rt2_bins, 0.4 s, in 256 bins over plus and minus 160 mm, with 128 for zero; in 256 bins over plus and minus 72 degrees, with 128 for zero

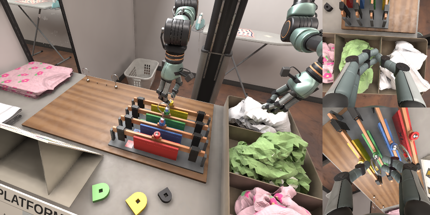R 618 -162 1017, 0 0 -100, 90 -43 0, 25, tips 0 -22 145, 12 21 146, -12 19 146. L 588 181 1046, 1 -42 -91, -100 0 -1, 0, tips 0 6 144, 12 -3 146, -12 -3 146. Base. Camera 1127 -69 1397, -74 -18 -64, -29 96 6

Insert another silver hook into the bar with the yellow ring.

0 126 129 145 128 128 160 199 128 128 128 128 128 128 128 129 128 128 128 128 128 128 128 255 128 128 128 128 128 128 128 128 128 128 128 128
